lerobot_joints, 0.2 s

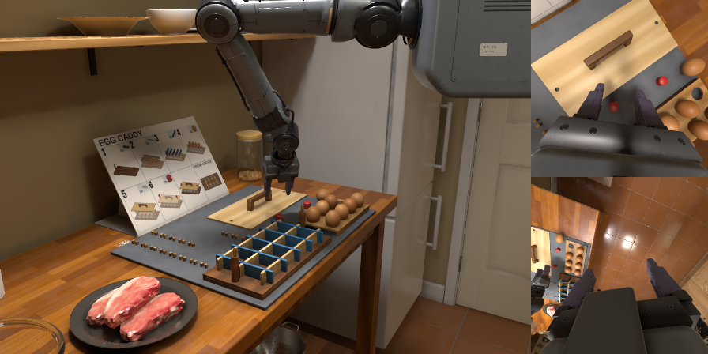R joints 153 4 -134 116 -29 43 -159, 391 -28 444, 0 0 -100, 0 -100 0, 94. L joints 23 96 -89 125 3 -36 -77, 273 469 97, 45 13 -88, 27 -96 0, 54. Torso joints 774. Base. Camera -1049 420 559, 95 6 -30, 6 -100 -1
{"right_j1.pos": 153.3, "right_j2.pos": 3.6, "right_j3.pos": -134.3, "right_j4.pos": 116.3, "right_j5.pos": -29.4, "right_j6.pos": 42.7, "right_j7.pos": -159.3, "right_grip.pos": 100, "left_j1.pos": 23.3, "left_j2.pos": 96.3, "left_j3.pos": -88.9, "left_j4.pos": 124.8, "left_j5.pos": 3.2, "left_j6.pos": -35.7, "left_j7.pos": -77.4, "left_grip.pos": 58, "t1.pos": 773.5, "forward.pos": 0.0, "left.pos": 0.0, "turn_left.pos": 0.0}

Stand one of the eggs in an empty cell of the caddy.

{"right_j1.pos": 153.3, "right_j2.pos": 3.7, "right_j3.pos": -134.4, "right_j4.pos": 116.4, "right_j5.pos": -29.5, "right_j6.pos": 42.7, "right_j7.pos": -159.3, "right_grip.pos": 100, "left_j1.pos": 23.2, "left_j2.pos": 96.1, "left_j3.pos": -89.0, "left_j4.pos": 124.9, "left_j5.pos": 3.4, "left_j6.pos": -35.9, "left_j7.pos": -77.5, "left_grip.pos": 58, "t1.pos": 773.5, "forward.pos": -12.5, "left.pos": -21.8, "turn_left.pos": 0.0}
